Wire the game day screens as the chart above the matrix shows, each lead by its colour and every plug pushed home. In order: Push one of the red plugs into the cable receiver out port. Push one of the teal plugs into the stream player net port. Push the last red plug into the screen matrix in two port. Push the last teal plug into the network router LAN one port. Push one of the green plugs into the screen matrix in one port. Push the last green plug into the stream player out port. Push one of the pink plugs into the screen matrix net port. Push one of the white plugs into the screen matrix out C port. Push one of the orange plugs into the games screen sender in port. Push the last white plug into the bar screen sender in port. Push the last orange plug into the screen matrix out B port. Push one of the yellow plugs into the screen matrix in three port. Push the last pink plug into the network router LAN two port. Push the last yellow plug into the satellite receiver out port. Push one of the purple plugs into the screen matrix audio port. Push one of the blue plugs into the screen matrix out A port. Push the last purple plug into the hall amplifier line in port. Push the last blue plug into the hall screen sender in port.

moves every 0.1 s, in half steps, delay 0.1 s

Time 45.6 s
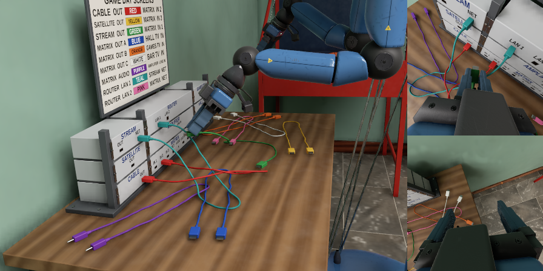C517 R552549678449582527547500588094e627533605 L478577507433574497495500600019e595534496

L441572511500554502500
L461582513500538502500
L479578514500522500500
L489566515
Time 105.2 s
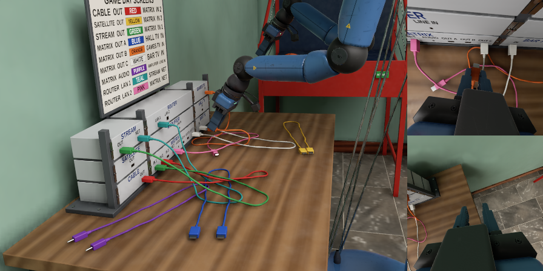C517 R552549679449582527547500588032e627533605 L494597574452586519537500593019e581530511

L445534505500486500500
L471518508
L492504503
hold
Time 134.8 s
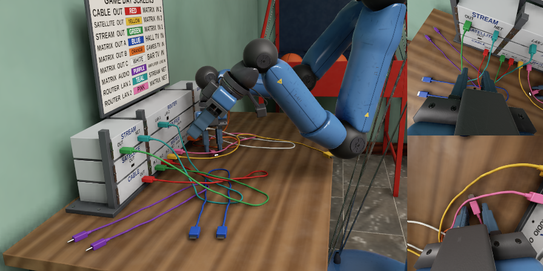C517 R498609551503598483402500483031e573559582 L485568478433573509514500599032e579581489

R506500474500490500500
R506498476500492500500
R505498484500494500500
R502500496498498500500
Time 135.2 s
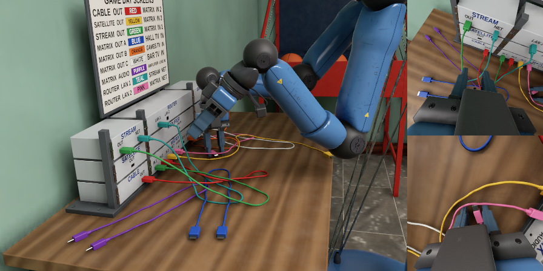C517 R499608546504598483403500477031e572558579 L485568478433573509514500599032e579581489

R499500506490502497500
R499498512482504496500
R499498516480504496500
R497498516480504496500
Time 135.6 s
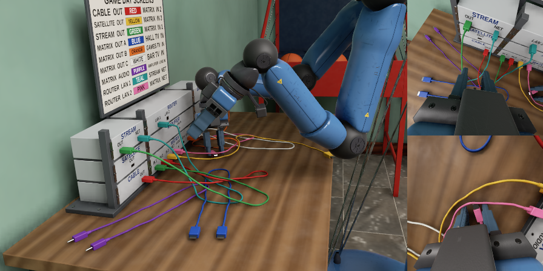C517 R499608548506596473402500479031e572559583 L485568478433573509514500599032e579581489

R495496514478504496500
R495496514480504496500
R497498510488504497500
R500498502496502498469
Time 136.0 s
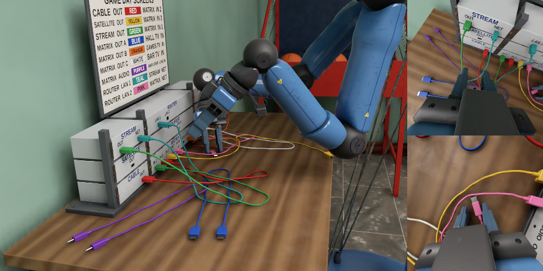C517 R498608551507591460402500482031e572560587 L485568478433573509514500599032e579581489

hold
hold
hold
hold
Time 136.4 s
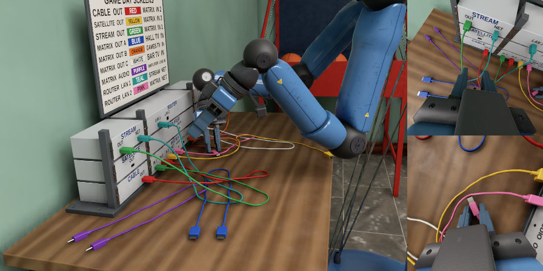C517 R498608551508591460402500482014e572559587 L485568478433573509514500599032e579581489

hold
hold
hold
R501500508500512500500
R501498516500524500500
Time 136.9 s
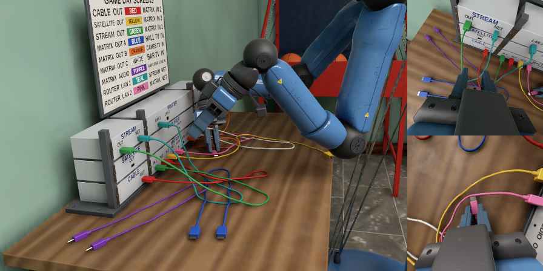C517 R498608551507591460401500483014e572559587 L485568478433573509514500599032e579581489

R500498520500528500500
R501492516500528500500
R501470508500524500500
R502446500500524500500
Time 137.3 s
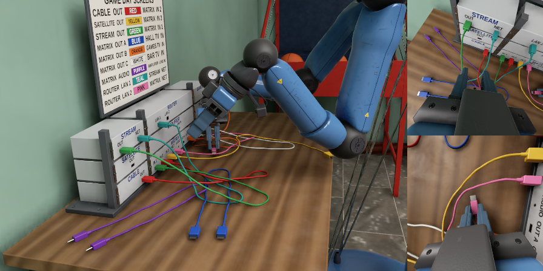C517 R498605555498591459400500506014e577564590 L485568478433573509514500599032e579581489

R503440492500536500500
R499446488500548500500
R493452483500554500500
R490460481500558498500
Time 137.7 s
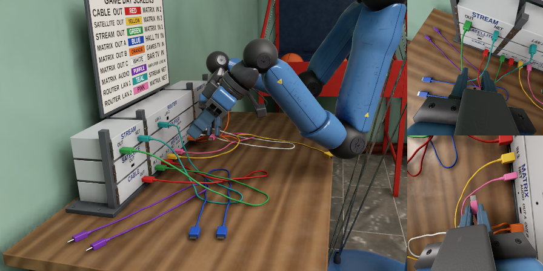C517 R497592552484591462408500539014e580566588 L485568478433573509514500599032e579581489

R488468477500558498500
R486472475500558500500
R484474475500558500500
R484474475500556500500
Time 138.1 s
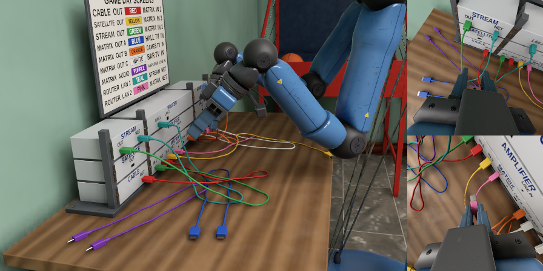C517 R494586547470591473434501575014e581566583 L485568478433573509514500599032e579581489

R484476473500556500500
R484480473500558500500
R484478473500558500500
R484476471500558500500
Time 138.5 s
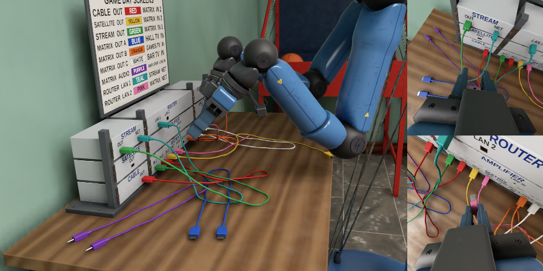C517 R490581541461592488472501596014e579563575 L485568478433573509514500599032e579581489

R482474470500558500500
R480472472500556500500
R471476482500552500500
R460482493500548500500
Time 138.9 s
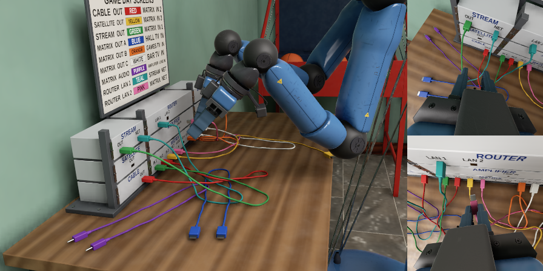C517 R485576536460592505514500599014e574554566 L485568478433573509514500599032e579581489

R453488504500532500500
R457494512500516500500
R473498510
R492498503500502502500
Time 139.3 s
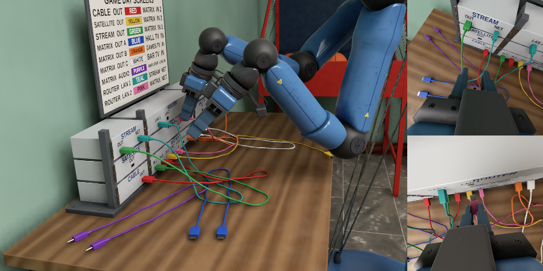C517 R477575537462592512530500595014e567546564 L485568478433573509514500599032e579581489

R500498500
R502500500500500500500
hold
R498500500
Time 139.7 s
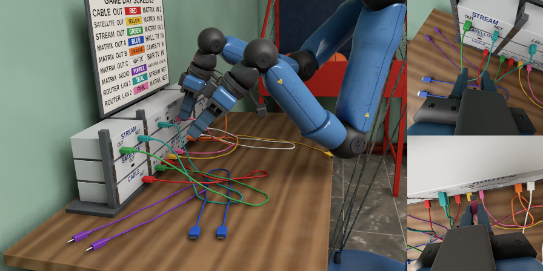C517 R477575537461591512531500595014e567546564 L485568478433573509514500599032e579581489

R490500501
R484498505
R484498505500500502500
R486498503
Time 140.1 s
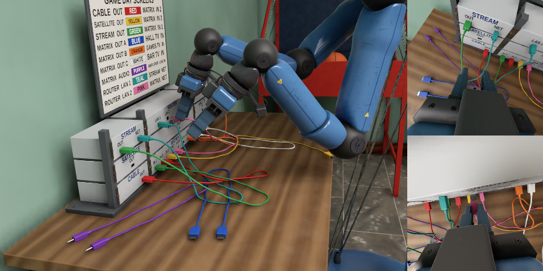C517 R474575538461591512531500595014e565544564 L485568478433573509514500599032e579581489

R490500505
R490500505
hold
hold
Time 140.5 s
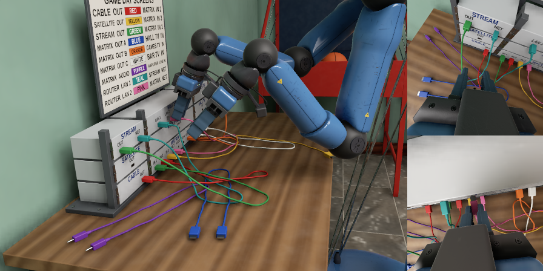C517 R472575539461591512531500595014e564543565 L485568478433573509514500599032e579581489

hold
R494500501
R490500503
R488500505
R484500505
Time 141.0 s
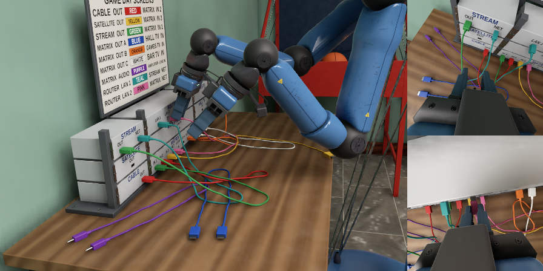C517 R471575539461591512531500595014e563541565 L485568478433573509514500599032e579581489

R484500505
R481502506502500502500
R477502508
R475502508
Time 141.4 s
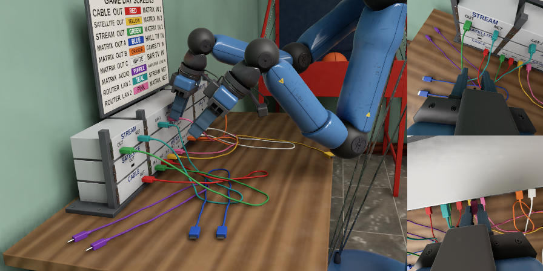C517 R470575539462592513531499595014e562539564 L486568478432573509514500599032e579581489

hold
R481502506500500504500
R492502503
R504502498
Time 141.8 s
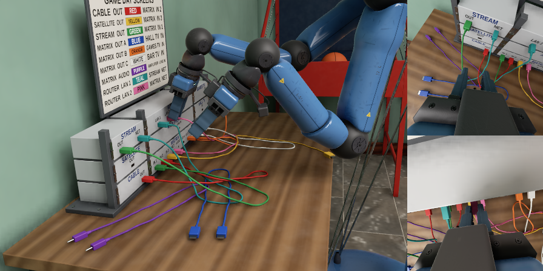C517 R469575539463592513531499595014e562539565 L486568478432573509514500599032e579581489

R506502499
hold
hold
R504500500500500500513
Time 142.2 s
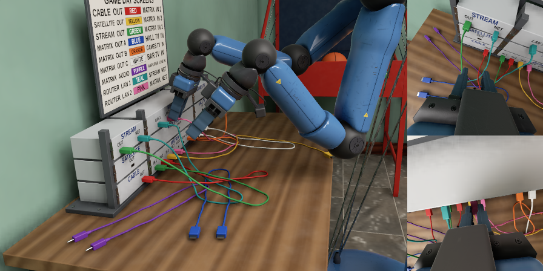C517 R469575539461591513531500595014e563541565 L485568478433573509514500599032e579581489

hold
hold
R504500498
hold
